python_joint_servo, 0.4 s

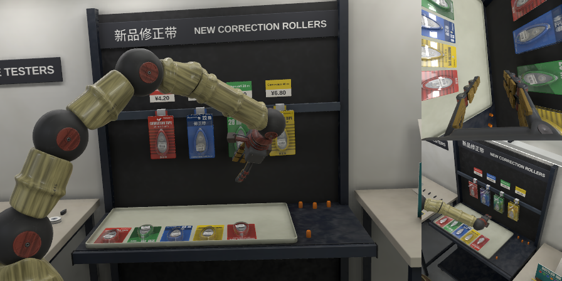R joints 50 28 19 72 59 65 1, 663 -410 195, 69 39 -62, 67 1 74, 62. Torso joints 40. Base. Camera -862 -551 566, 97 15 -18, 14 -99 -5
arm.servo_j([0.864, 0.482, 0.331, 1.261, 1.030, 1.127, 0.014])
arm.gripper.move(0.062)
torso.move(0.040)
base.move(0.000, 0.000, 0.000)

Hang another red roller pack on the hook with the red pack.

arm.servo_j([0.814, 0.481, 0.321, 1.205, 0.683, 1.128, -0.342])
